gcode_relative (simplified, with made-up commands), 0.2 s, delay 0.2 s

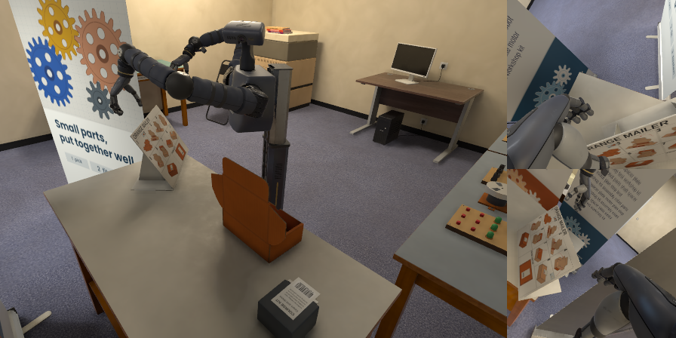R 358 -332 1167, 11 8 -99, 81 56 14, 96, tips 15 -12 123, 21 106 124, 4 106 126, -12 107 121, -28 101 104. L 576 82 1149, -34 1 -94, -94 2 34, 71, tips 15 -3 124, 21 -90 125, 4 -90 125, -13 -91 122, -28 -92 108. Base. Camera 361 1404 1559, -21 -85 -49, -97 23 3

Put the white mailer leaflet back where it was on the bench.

M100 (base) 0.0 0.0 -3.8
